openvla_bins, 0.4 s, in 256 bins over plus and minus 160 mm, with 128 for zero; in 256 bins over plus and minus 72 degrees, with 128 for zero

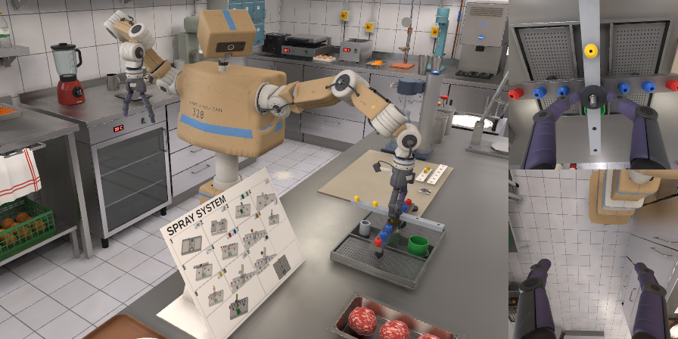R -435 -202 1663, -1 92 40, 83 23 -51, 126, tips 0 -74 146, 0 74 147. L 426 125 1329, -1 92 40, 57 -32 75, 36, tips 0 26 146, 0 -26 147. Base. Camera 774, 1 -92 -40

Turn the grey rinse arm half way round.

128 128 128 128 128 128 255 128 128 128 128 128 128 128 128 128 128 128 128 42 128 127 127 128 129 128 128 128 128
